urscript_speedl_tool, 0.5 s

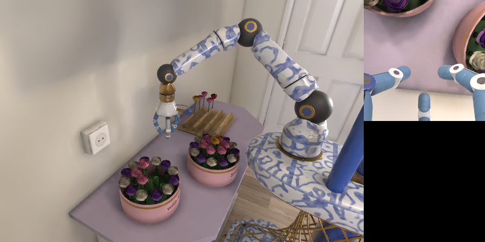R -47 539 806, -1 100 -1, -78 -1 -63, 43, tips 0 -30 146, 26 15 146, -26 15 147. Base. Camera 725, 2 52 86, 100 -3 0

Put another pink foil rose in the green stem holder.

speedl(in_tool([-0.103, -0.221, 0.007, 0.00, 0.00, 0.35]), a=5)
rq_move(177)
set_thumb([0.000, 0.000, 0.000])
set_index([0.000, 0.000, 0.000])
set_middle([0.000, 0.000, 0.000])
set_base([0.000, 0.000, 0.000])
